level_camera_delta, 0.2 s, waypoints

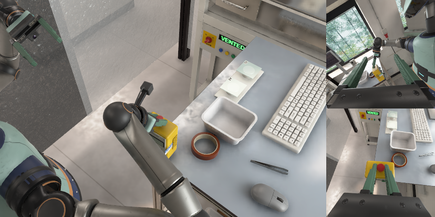R -12 715 517, 39 76 52, 80 0 -60, 22. L -316 535 618, 66 7 -75, -71 39 -59, 80. Camera 1888, 0 79 62, 100 0 0

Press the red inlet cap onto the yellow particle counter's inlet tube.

R500501500500500500518 L500500500
